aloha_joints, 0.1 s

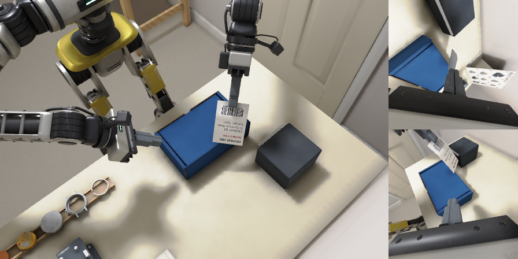R joints 96 56 -94 103 -68 45 -26, 508 -118 997, 31 68 -67, 91 -41 0, 0. L joints 95 39 -84 90 -85 59 -85, 568 77 1038, 40 -52 -76, 54 -53 65, 0. Torso joints 366. Camera 887 -253 1682, -43 28 -86, 63 77 -6
[1.666, 0.679, -1.458, 1.565, -1.483, 1.032, -1.484, 0.00, 1.672, 0.970, -1.645, 1.796, -1.179, 0.785, -0.462, 0.00, 0.366]

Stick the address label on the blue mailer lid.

[1.602, 0.678, -1.398, 1.523, -1.333, 1.036, -1.766, 0.00, 1.672, 0.970, -1.645, 1.797, -1.179, 0.784, -0.462, 0.00, 0.366]
